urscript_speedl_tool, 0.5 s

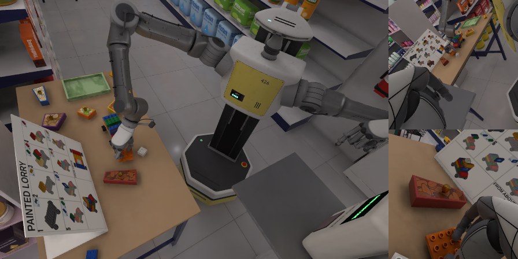R -178 846 502, 0 100 0, -53 0 -85, 12, tips 16 31 122, 18 71 123, 7 48 71, -11 45 64. L 622 489 396, 1 100 0, 100 -1 -9, 55, tips 11 -2 134, 16 -100 136, 7 -47 80, -11 -44 71. Base. Camera 867, 13 77 62, 99 -16 0

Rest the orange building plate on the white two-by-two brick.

speedl(in_tool([0.001, -0.001, -0.048, 0.00, 0.00, 0.00]), a=5) # right
rq_move(255) # right
set_thumb([0.000, 0.000, 0.000]) # right
set_index([0.000, 0.000, 0.000]) # right
set_middle([0.000, 0.000, 0.000]) # right
set_ring([0.000, 0.000, 0.000]) # right
speedl(in_tool([0.000, 0.000, 0.000, 0.00, 0.00, 0.00]), a=5) # left
rq_move(120) # left
set_thumb([0.000, 0.000, 0.000]) # left
set_index([0.000, 0.000, 0.000]) # left
set_middle([0.000, 0.000, 0.000]) # left
set_ring([0.000, 0.000, 0.000]) # left
set_base([0.000, 0.000, 0.000])
